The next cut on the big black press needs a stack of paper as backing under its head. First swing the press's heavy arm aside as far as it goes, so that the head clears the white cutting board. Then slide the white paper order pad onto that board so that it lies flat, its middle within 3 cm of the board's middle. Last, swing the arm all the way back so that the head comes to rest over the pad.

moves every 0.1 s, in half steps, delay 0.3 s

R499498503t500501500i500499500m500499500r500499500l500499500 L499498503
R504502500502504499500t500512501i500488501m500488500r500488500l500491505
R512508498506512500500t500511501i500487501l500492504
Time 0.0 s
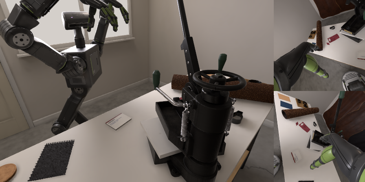C526 R466506430500600500600500494096t515488623i521606624m504606625r487607622l472604602e389506404 L473502497500600501400500506096t515512623i521394624m504394625r487393622l472396602e448487568

R519514493513518499500t500515501i500486501m500488500r500489500
R524518489516524498500t500512500i500489500m500488500r500489500l501490504 L501500504
R529520487518528495500t500505500i500498500m500499500r500493500l500495502
R529522487518532495500t501516500i500492500m500495500r500493500l500494501
R529524487519532493500t500504500i500499500m500499500
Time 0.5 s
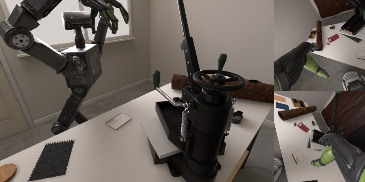C526 R469509428501600508598501482071t515504625i521589626m504592625r488592622l473593608e390507403 L473502497500600501400500506096t515512623i521394624m504394625r487393622l472396602e447486568

R529524487518532491500t501516499i500491500m500494500r500497500
R530522484518532491500t499496500i500500499
R530522484518532491500i500501500
R528524485517532489500i500503500
R528522485515532488500t500496500
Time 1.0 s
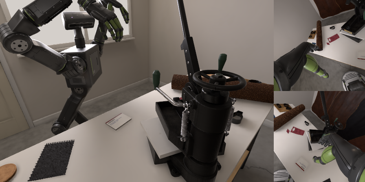C526 R478516424512596523589500454051t516518624i521581626m504586625r488585622l473586609e389510401 L473502497500600501400500506096t515512623i521394624m504394625r487393622l472396602e448487568

R528522485515530488500
R528522485514530486500
R528522485513532484500
R528522483513532484500
R528522483513532484500
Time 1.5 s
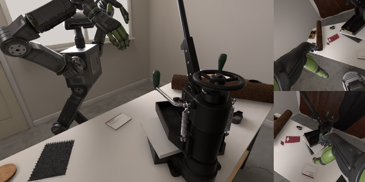C526 R486522420530590532572500430060t515510625i521584626m504585625r488585622l473587609e388512399 L473502497500600501400500506096t515512623i521394624m504394625r487393622l472396602e448487568

R528522483511532483500
R528522483509532484500
R528522483508532482500
R528520483508532482500e501480515
R528520483507532480500
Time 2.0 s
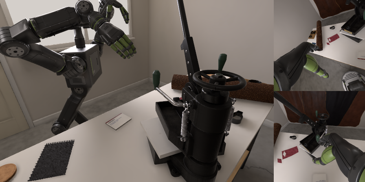C526 R495529414552580529548500412060t515510625i521584626m504585625r488585622l473587609e387512400 L473502497500600501400500506096t515512623i521394624m504394625r487393622l472396602e448487568

R527522481507532480500
R525522482506532481500e526494496
R525522482503532480500e537500490
R527522481503532480500
R527522481502532478500
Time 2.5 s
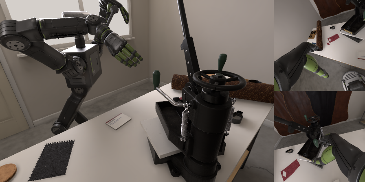C526 R503535408572568515520500402060t515510625i521584626m504585625r488585622l473587609e390507403 L473502498500600501400500506096t515512623i521394624m504394625r487393622l472396602e448486568

R528522483500532478500e556494496
R528524483498532479500e567502490
R529526480498532479500e571496501
R533526479498532479500e578494507
R535528480497532480500e585504504
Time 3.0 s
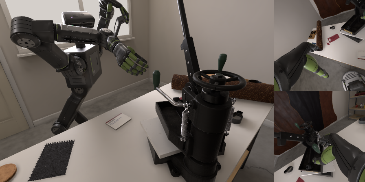C526 R511541402585552492491499400060t515510625i521584626m504585625r488585622l473587609e404505402 L473502498500600501400500506096t515512623i521394624m504394625r487393622l472396602e448486568

R535530480495528482500e585518498 L499498503
R535530480494524485500e578526496
R534524483496518489500e563524497
R529518487498510494500e544514503
R517510494
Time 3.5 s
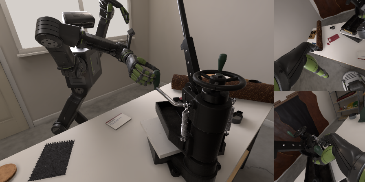C526 R521549394587537467464500407060t515510625i521584626m504585625r488585622l473587609e426507403 L473502497500600501400500506096t515512623i521394624m504394625r487393622l472396602e447487568

R504502500499500498500
hold
hold
hold
hold
